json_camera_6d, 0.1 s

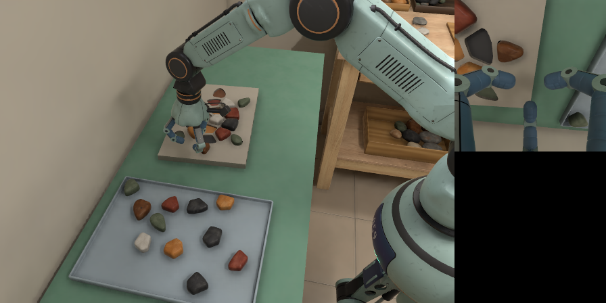R -96 -23 1035, -2 73 69, -55 57 -62, 39, tips 0 -28 132, 23 13 132, -24 14 132. Base. Camera 765, -1 -72 -69
{"arm": {"position": [-0.096, -0.023, 1.035], "rotation": [0.838, 0.387, -0.385, -0.545, 0.567, -0.617], "gripper": 0.039, "thumb": [0.000, -0.028, 0.132], "index": [0.023, 0.013, 0.132], "middle": [-0.024, 0.014, 0.132]}, "base": [0.000, 0.000, 0.000]}

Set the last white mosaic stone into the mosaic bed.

{"arm": {"position": [-0.119, 0.021, 0.990], "rotation": [0.910, 0.291, -0.297, -0.415, 0.618, -0.667], "gripper": 0.039, "thumb": [0.000, -0.027, 0.132], "index": [0.024, 0.013, 0.132], "middle": [-0.024, 0.013, 0.132]}, "base": [0.000, 0.000, 0.000]}
